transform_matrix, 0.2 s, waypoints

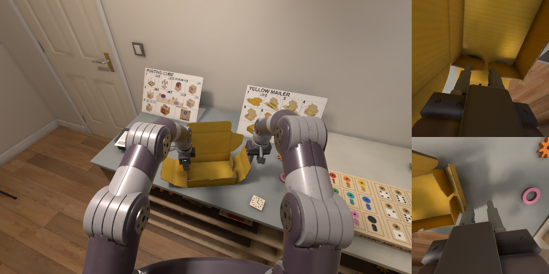R 552 -230 116, 11 -3 -99, 5 -100 3, 30. L 563 87 74, 11 1 -99, -99 -5 -11, 39. Base. Camera 22 -2 776, 72 -1 -69, -1 -100 0
right matrix: 0.993 0.052 0.106 0.552 0.055 -0.998 -0.027 -0.230 0.105 0.032 -0.994 0.116; gripper: 0.030
left matrix: 0.054 -0.992 0.111 0.563 -0.999 -0.053 0.006 0.087 0.000 -0.111 -0.994 0.074; gripper: 0.039
base: 0.000 0.000 0.000

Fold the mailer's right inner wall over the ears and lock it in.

right matrix: 0.993 0.057 0.108 0.563 0.059 -0.998 -0.023 -0.196 0.106 0.029 -0.994 0.132; gripper: 0.050
left matrix: 0.053 -0.994 0.101 0.562 -0.999 -0.053 0.007 0.087 -0.002 -0.101 -0.995 0.066
base: 0.000 0.000 0.001
